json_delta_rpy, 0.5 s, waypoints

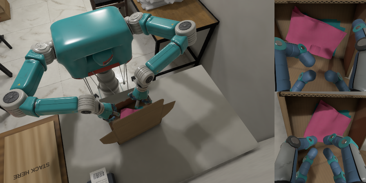R 465 -39 131, 3 42 -91, 61 71 35, 20, tips 0 -17 123, 16 0 123, 0 17 123, -16 0 123. L 455 106 130, 12 -19 -97, -75 63 -22, 79, tips 0 73 123, 19 0 91, 0 -19 91, -20 0 91. Base. Camera 811 -25 944, -46 16 -88, 39 92 -3

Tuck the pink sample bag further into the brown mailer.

{"right": {"position": {"x": -16.0, "y": 39.3, "z": -50.0}, "rotation": {"roll": -0.1, "pitch": -0.3, "yaw": 0.0}, "thumb": {"thumb_x": 0.0, "thumb_y": -0.2, "thumb_z": 0.1}, "index": {"index_x": 0.3, "index_y": 0.0, "index_z": 0.1}, "middle": {"middle_x": 0.0, "middle_y": 0.8, "middle_z": 0.0}, "ring": {"ring_x": -0.3, "ring_y": 0.0, "ring_z": 0.1}}, "left": {"position": {"x": 25.7, "y": -16.2, "z": -40.0}, "rotation": {"roll": -0.6, "pitch": 0.4, "yaw": -0.2}, "thumb": {"thumb_x": 0.0, "thumb_y": 1.1, "thumb_z": -0.1}, "index": {"index_x": 0.1, "index_y": 0.0, "index_z": -0.1}, "middle": {"middle_x": 0.0, "middle_y": 0.6, "middle_z": 0.2}, "ring": {"ring_x": -0.1, "ring_y": 0.0, "ring_z": -0.1}}, "base": {"forward": -0.2, "left": 0.0, "turn_left": -0.1}}
